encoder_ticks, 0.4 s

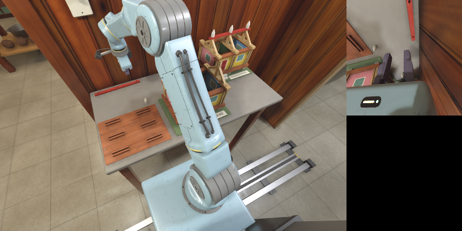R joints -5 36 10 81 -27 63 89, 655 107 150, 17 -1 -99, 99 3 17, 28. Torso joints 422. Base. Camera 6 154 611, 53 -24 -81, -42 -91 0
1991,2456,2157,2975,1741,2769,3058,28,422,0,0,2048

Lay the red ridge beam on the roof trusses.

1959,2578,2139,2893,1752,2716,3096,28,422,0,0,2048
